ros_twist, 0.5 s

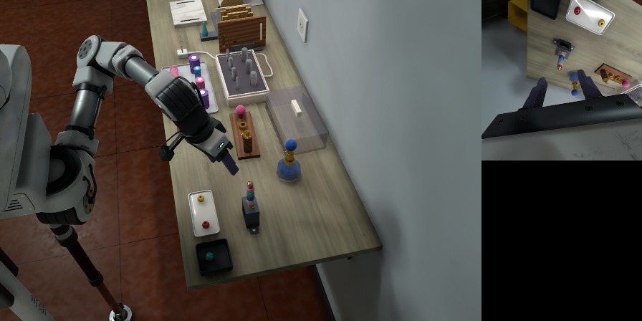R 598 13 260, 35 1 -94, -52 83 -18, 60. Camera 521 -637 1020, 12 64 -76, 98 -21 -3

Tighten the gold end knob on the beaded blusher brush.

finished: true
